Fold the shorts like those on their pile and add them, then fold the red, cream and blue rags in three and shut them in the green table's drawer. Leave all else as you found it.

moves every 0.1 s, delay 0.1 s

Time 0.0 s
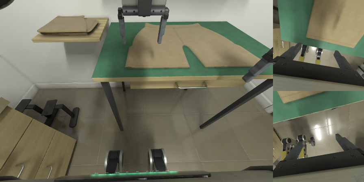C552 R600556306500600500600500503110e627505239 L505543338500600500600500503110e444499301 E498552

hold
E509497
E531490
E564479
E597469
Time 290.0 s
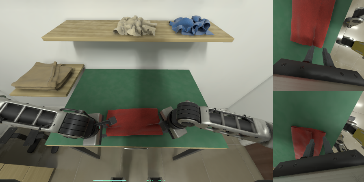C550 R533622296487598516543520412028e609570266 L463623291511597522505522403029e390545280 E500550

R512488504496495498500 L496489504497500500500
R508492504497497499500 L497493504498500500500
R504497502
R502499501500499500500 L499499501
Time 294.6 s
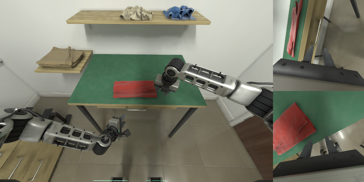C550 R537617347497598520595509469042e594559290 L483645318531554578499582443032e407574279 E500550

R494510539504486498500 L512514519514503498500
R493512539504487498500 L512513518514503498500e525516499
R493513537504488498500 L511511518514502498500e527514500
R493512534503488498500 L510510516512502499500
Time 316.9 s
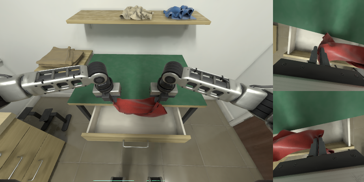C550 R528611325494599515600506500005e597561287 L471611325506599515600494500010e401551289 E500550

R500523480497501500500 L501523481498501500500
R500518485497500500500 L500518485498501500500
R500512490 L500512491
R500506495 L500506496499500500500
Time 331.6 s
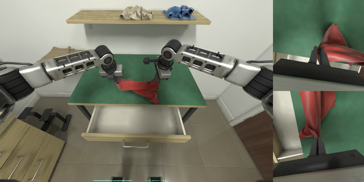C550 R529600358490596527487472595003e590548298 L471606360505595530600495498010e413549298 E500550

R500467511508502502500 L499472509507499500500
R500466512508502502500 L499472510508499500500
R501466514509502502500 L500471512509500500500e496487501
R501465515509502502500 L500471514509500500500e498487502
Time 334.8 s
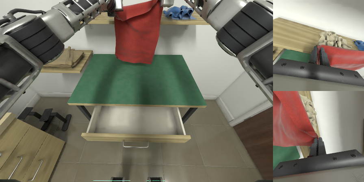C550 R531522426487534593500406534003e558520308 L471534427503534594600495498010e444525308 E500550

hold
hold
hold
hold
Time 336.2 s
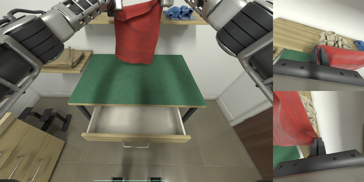C550 R531522426487534593500406535003e558520308 L471534426503534594600495498010e444525308 E500550

hold
hold
hold
hold
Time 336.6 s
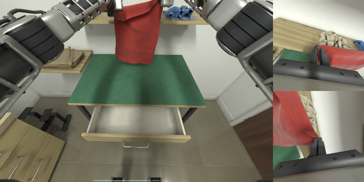C550 R531522426487534593500406535003e558520308 L471534426503534594600495498010e444525308 E500550

hold
R500505500 L500505500
R499511500499500500500 L500511501499499500500
R499519501497500500500 L500519502498499499500
R499525501497500500500 L500525501497500499500
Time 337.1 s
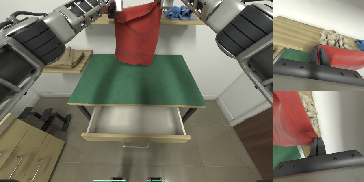C550 R530525426487535593500407535003e559521308 L471537427503535594600495499010e444526308 E500550

R499528500496500500500 L500528500496500500500
R500527499496500500500 L500527500495500500500
R500524496493500501500 L501525496493500500500
R500522492491500500500 L499523491491500500500
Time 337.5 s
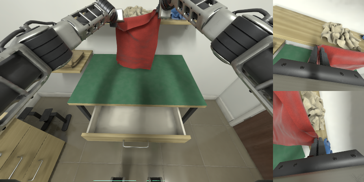C550 R530536426487541590501409541003e558525308 L471548427503541591600494499010e447530308 E500550

R498519485490500500500 L499521484490500500500
R499519478490500500500e524505498 L499520479489501500500e474505498
R501517473489500500500 L500518473489501500500
R501516469489500500500 L500517469489501500500
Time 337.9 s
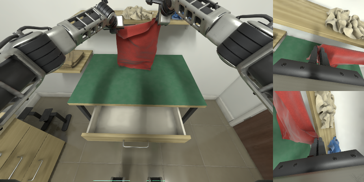C550 R530544419488553584501416554003e564528308 L471557420504554584600494499010e441532308 E500550

R499516466489500501500 L500517467489500500500
R499517466489499501500 L499517466489500500500
R500516466489499500500 L500517466490501500500
R500516467489500500500 L500518468490501500500e480504494
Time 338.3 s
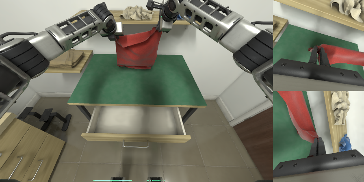C550 R530551405487565574501425566003e575531306 L471564405504566575600494500010e429535306 E500550

R499518470489500500500 L500519471489501500500e486501496
R500519473489500500500 L500519473489500500500
R500520475489500500500 L500520475489500500500
R499520475489500501500 L500521476489501500500
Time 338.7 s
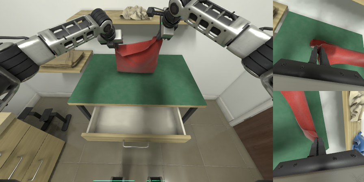C550 R530559392487576564501436577003e582533304 L471572393505577564600494500010e422537304 E500550

R499521476489500501500 L499522476489501500500
R500522477490500500500 L500522476490501500500
R499523476490500500500 L500522477490500500500
R500522476489500500500e506503497 L500523477489500500500
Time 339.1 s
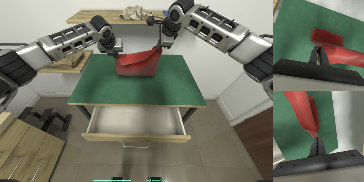C550 R529568382487585552501448586003e584536302 L471581383505585552600494499010e419540302 E500550

R500522477489500500500 L500523477489501500500
R499522477490500500500 L500523477490501501500
R499524476489500500500 L499522478490501501500
R500523477489500500500 L500521479489501500500
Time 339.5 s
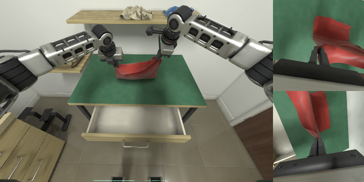C550 R529577372487591538502462592003e587539301 L471591373505592538600495499010e417543301 E500550

R500523477490500500500 L500521480489500500500
R500522478490500501500 L500521480490500500500
R500522477490500501500 L500521480490501500500
R499521477491500500500 L500520480490501500500e500504499
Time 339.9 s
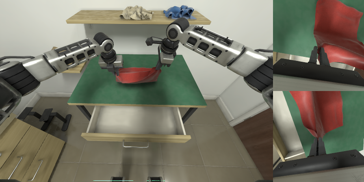C550 R529587362486596524502476597003e588543300 L471600364506597524600494499010e417547300 E500550

R499522477491500500500 L500520480490500500500
R500522478491499500500 L500519480490500500500
R500522478491500500500 L500519481490501500500
R500522478492500500500 L500519482490501500500
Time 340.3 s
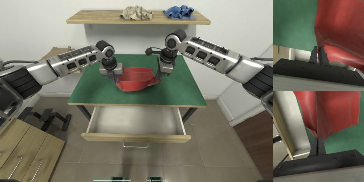C550 R529596353486598511501489599003e590547298 L471608356506599509600494500010e417550299 E500550

R499523478491500500500 L500519482490501500500
R499523478491500500500 L500518483490501500500
R499522479491500500500 L500517484490500501500
R500523479491500500500 L500516486490500500500
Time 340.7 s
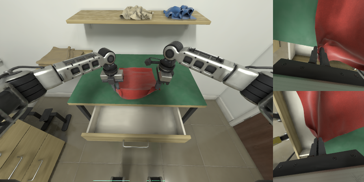C550 R529606343486599499502501600003e590552296 L471616349506600494600494499010e419553299 E500550

R500523480493500500500 L500516488492500500500
R500523480495500500500 L500515489494501500500
R500523481495500500500 L499514491495501501500
R500524482495500501500e502509494 L500513492495500500500
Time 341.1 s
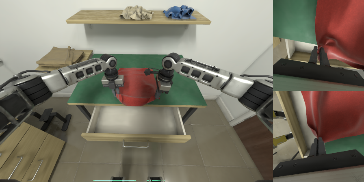C550 R529616335486598489502511599003e591557294 L471623344505598483600494499010e422557298 E500550

R499523484496500501500e502507495 L500513493495500500500
R500521485497500500500 L500511494496500500500
R500516489498500500500 L500508495
R500511492498500500500 L500505497498500500500
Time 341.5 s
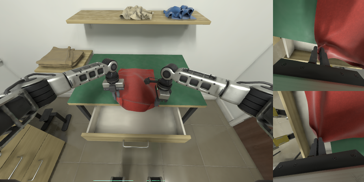C550 R529625328486598484501516599003e591560291 L471628341505597477600494500010e424559298 E500550

hold
hold
hold
hold
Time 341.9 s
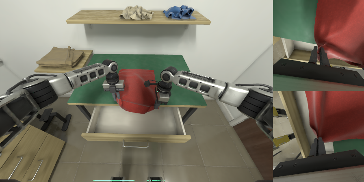C550 R529627327485597483501518598003e591562291 L471629340505597476600494500010e425560298 E500550

R500500500
hold
hold
hold
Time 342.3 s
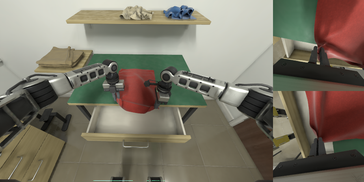C550 R529627327485597483501518598003e591562291 L471629340505597476600494500010e425560298 E500550

hold
R500501500 L500501500
R501509499 L499506500500501500500
R502516498501500499519 L498511499500502500520
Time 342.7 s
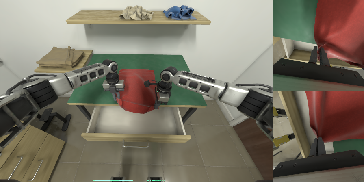C550 R529627327485597483501518598003e591562291 L471629340505597476600494500010e425560298 E500550

R503515495 L493509499
R503508492500500500512 L489504499501500500518
R503502493 L489499500
R502498496 L493496500500500500500
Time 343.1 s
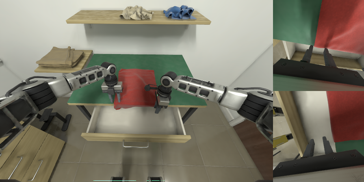C550 R530632324486598483502517599028e592564289 L468632340505597476600494498036e424561297 E500550

R502495499 L496494501500503500500
R502491500 L498492501501506500500
R503486501501500500500 L497487502502510500500
R503481501502499500505 L495483503503514500503
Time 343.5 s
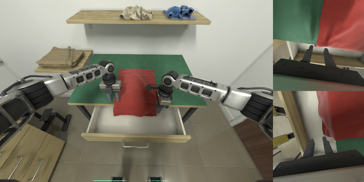C550 R531630324486598483502517599028e593563288 L466629340504597477600494492036e421560297 E500550

R503480502 L494482504504516499500e491488502
R503482503501500500500 L495484504504518499503e491488501
R503488504502500500500 L497489505504518499500e494491501
R501494505502500499504 L499494504504518499500
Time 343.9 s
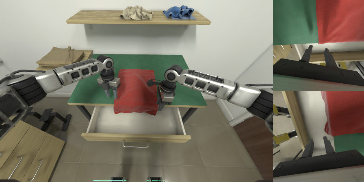C550 R532622325486598486501514599033e596560288 L464622342500598482595494468040e418556297 E500550

R500498507502500499500 L500498505504518498500
R500499509502500499500 L500500506504519497500
R500500512502500499500 L500500506504518497503
R500500514502500499503 L500500506504518496500
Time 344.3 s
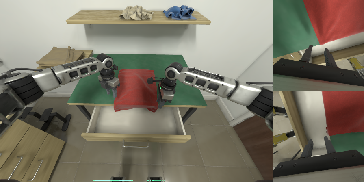C550 R532621328487599489501511599037e596559289 L464621344499599488582494443043e417554298 E500550

R500500515502500499500 L500500506504518496500
R500500516502500499500 L501500506503518497500
R500500517502500499500 L502500506504518497500
R501500517502500498503 L501500507504518497500
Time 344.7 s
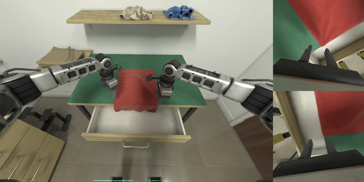C550 R532621335489599491501509600040e593558292 L464621347502600494564494423043e416554297 E500550

R500500517502500498500 L500500506504518497500
R500500516502500499500 L500500506504518497500
R500501515503500499500 L501501506503518497500
R500502514503500499500 L502502506502518498500
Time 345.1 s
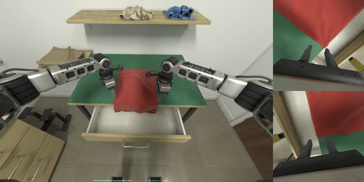C550 R532621341491599494501506600043e589558294 L464621349505600499541497409043e414554297 E500550

R499506513503500498500 L503506506502519500500e506499503
R499509512502500498500 L503509505502519501500e507499503
R499512511502500498500 L503511505502517501500e508501503
R499513510503500499500 L504512505502515500500
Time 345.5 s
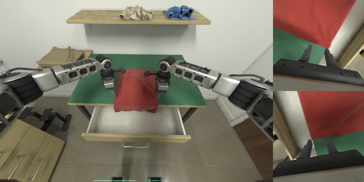C550 R532624347493600498501502600043e585558296 L465624352505600500514499401043e417554298 E500550

R499510508502500499500 L503511504501512500500
R499506505501500499500 L502507502500508500500
R500503503 L501503501500504500500
hold
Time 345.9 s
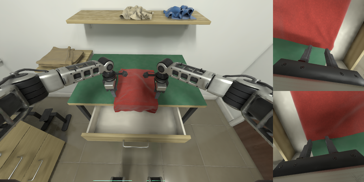C550 R532628350495600500501500600043e581559297 L466628353505600500499500400043e420555298 E500550

R500500500 L500500500
hold
hold
R500502499 L501502499
R500504499 L501505499500500501500
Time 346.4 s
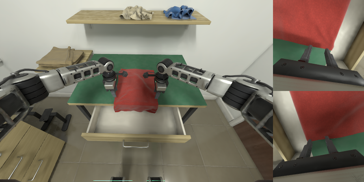C550 R532628350495600500501500600043e581559297 L466628353505600500499500400043e420555298 E500550

R500506499 L501506499
R500506499 L501506499
R500506499500500499500 L501505499
R500505499 L501505499
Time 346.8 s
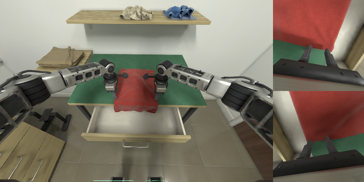C550 R532630350495600500501500600043e581560296 L467630353505600500498500400043e421556298 E500550

R499505499 L501505499500500501500
R500506499 L502506499
R500506499 L502506499
R501506499 L501506499
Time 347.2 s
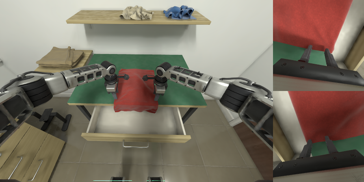C550 R531632349496600500501500600043e580561296 L467633352504600500498500400043e422557298 E500550

R500505500500500499500 L500505499
R500505500 L500505500
R500504500 L500504500
R500504500 L500504500
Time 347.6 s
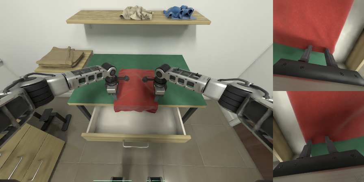C550 R532635349497600500501500600043e579562296 L468635352504600500498500400043e423558298 E500550

R500504500 L500504500
R499504500 L500505500
R499504500 L500504500
R500504500 L500505500
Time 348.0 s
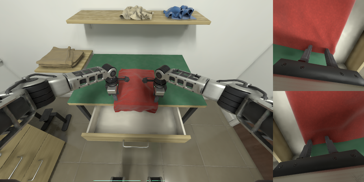C550 R531636349497600500501500600043e579563296 L468636352504600500498500400043e423559298 E500550

R500504500
R500501500 L500501500
hold
hold
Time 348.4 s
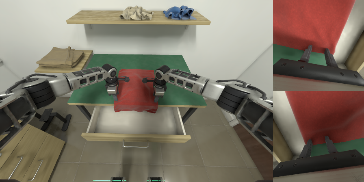C550 R531636349497600500501500600043e578563296 L468636352503600500498500400043e424559298 E500550

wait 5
R500503500 L500502500
L500503500
R500504500500500500493 L500503500500500500494
hold
hold
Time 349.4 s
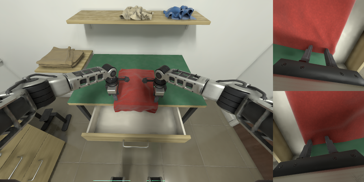C550 R531636349497600500501500600040e578563296 L468636352503600500498500400038e424559298 E500550

hold
R500504501500500500492 L500504501500500500492
hold
R501504500500500501493 L500503500500500500493
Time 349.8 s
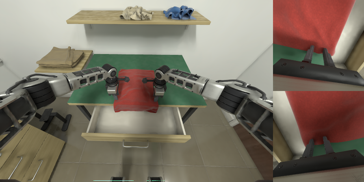C550 R531636349497600500501500600031e578563296 L468636352503600500498500400031e424559298 E500550

hold
R501504500500500500492 L500503500500500500492
hold
R501504500500500500492 L500503500500500500493
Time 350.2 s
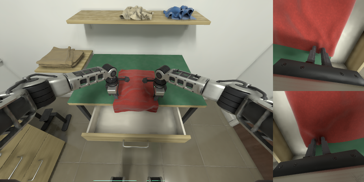C550 R531636349496600500501500600019e579563296 L468636352503600500498500400018e424559298 E500550

hold
R501504500500500500495 L499504500500500500496
hold
L499504499
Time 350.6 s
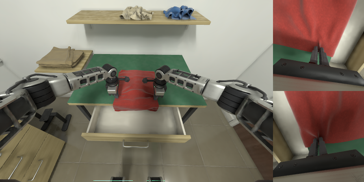C550 R531636349496600500501500600006e579563296 L468636353503600501498501400007e424559298 E500550

hold
hold
hold
hold
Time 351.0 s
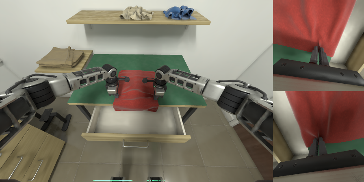C550 R531636349496600500501500600006e579563296 L468636353504600501498501400007e423559298 E500550

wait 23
L499505499
hold
L499504499
R501505501
hold
R501504501
hold
hold
hold
hold
hold
L499505499
hold
L499504499
hold
hold
hold
hold
hold
hold
L499505499
hold
L499504499
hold
hold
hold
hold
hold
R501502500 L499502499498499501500
R501500500500501499500 L499501499
L499500500498500500495
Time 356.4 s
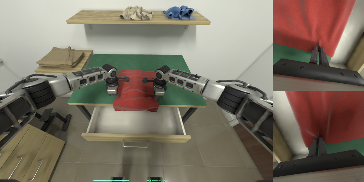C550 R531636349496600500501500600006e579563296 L468636352503600501499501400007e424559298 E500550

L499500499499500500500
R500500501
R500500500500500500495 L500501500
hold
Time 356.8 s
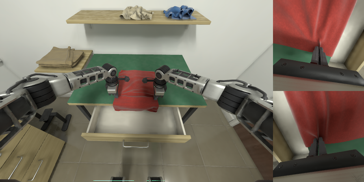C550 R532636349497600500502500600005e579563296 L468636352503600499499499400003e424559298 E500550

R500500500
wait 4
R501496501 L500496501
R501490502501500500500 L500491501
R500482503 L500482502501500499500
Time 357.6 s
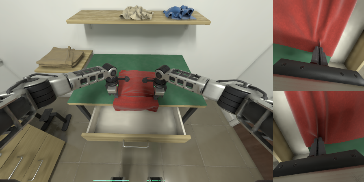C550 R532635349497600500502500600003e579563296 L468636352503600499499499400003e424559298 E500550

R500476503502499501500 L500476503502500499500
R500471504 L500471503503500499500
R501470503502500501500 L501470502502500499500
R500469503502500501500 L501469502502500499500
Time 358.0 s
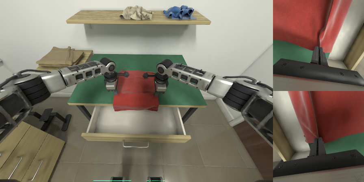C550 R532626350496600503501497600003e582559296 L468626353504600502499502400003e420555298 E500550

R500469502502500501500 L500469501502500499500
R500468503502500502500 L500468501502500499500
R500469501502500501500 L501468501502500498500e491484501
R500468501 L501469500502500499500
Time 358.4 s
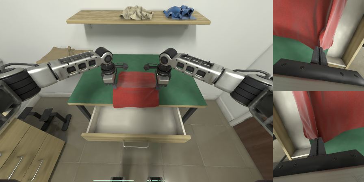C550 R532613351494600506501494600003e586554297 L468613354506600505499505400003e416550299 E500550

R500468500502500500500 L500469500502500500500
R501468500 L500468499502500500500
R500468499502500500500e506484502 L501467498
R499467499 L500467498502500500500
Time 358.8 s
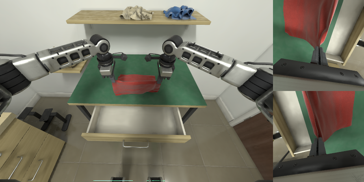C550 R532599352494599509501491600003e588549298 L468599354507599508499508400003e413544299 E500550

R500467498501500500500 L500467497
R500467497502500500500 L500468496502500500500
R501469497502500500500 L500468496
R500470497502500500500 L500470495501500500500
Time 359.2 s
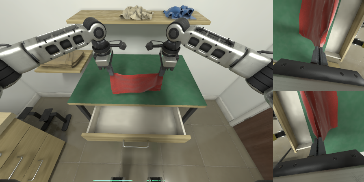C550 R532585351494599511501489599003e590543299 L468585352507599511499511401003e411538299 E500550

R500471496 L500471494501500500500
R500472493 L500472492e496485499
R500472491 L500472489e496484499
R499472485499499500500 L500472483
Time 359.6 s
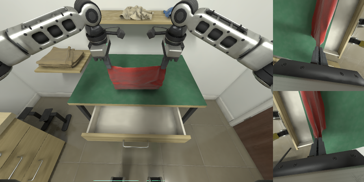C550 R532572349493599513501487599003e591538299 L468572350507599513499513401003e409533299 E500550

R500474478498500500500e507481498 L500474478498500500500
R500481474498500500500e511480495 L499480475497500500500
R500489472497500500500e512482494 L499489473497500500500
R499499471496500500500e512489494 L500499472497500500500
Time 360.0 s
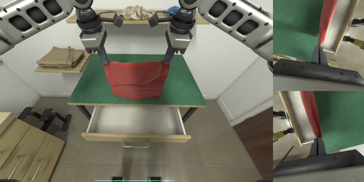C550 R532562341493599512501488599003e593531299 L468562341507599511499511401003e406527297 E500550

R499505469496500500500e511496493 L500506470496500500500
R500509468496500500500 L500509468495500500500
R500513467495500500500 L499512466495500500500
R500515469495500500500 L499515468495500500500
